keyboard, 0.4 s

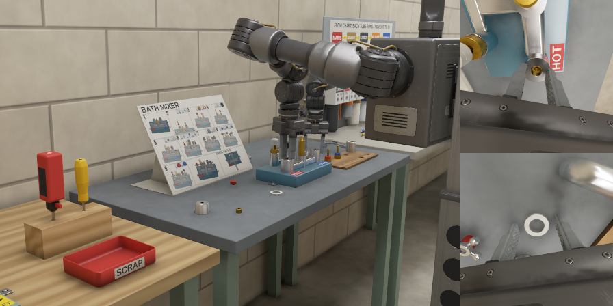R 354 471 2152, 0 100 1, 100 0 -10, 56. L 192 385 1689, 0 100 1, 56 1 -83, 30. Base. Camera 1304, 0 22 98, 100 -1 0

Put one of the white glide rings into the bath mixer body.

R> x27
